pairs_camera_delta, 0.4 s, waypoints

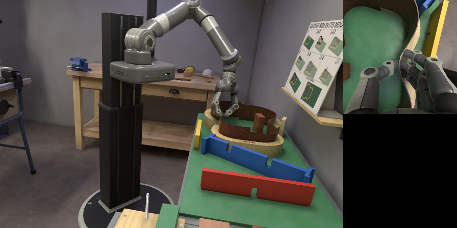R 254 0 1267, -16 99 -7, -98 -16 -7, 0, tips 0 -14 175, 30 15 177, 0 6 176, -30 11 178. Base. Camera 1346, 7 -95 -32

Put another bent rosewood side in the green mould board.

position x=-2 y=+12 z=+4 rotation rx=+0.2 ry=+0.0 rz=-0.2 thumb thumb_x=+0 thumb_y=+23 thumb_z=-12 index index_x=+0 index_y=-15 index_z=-6 middle middle_x=+0 middle_y=-9 middle_z=-4 ring ring_x=+0 ring_y=-16 ring_z=-7 | base forward=+0 left=+0 turn_left=+0.0
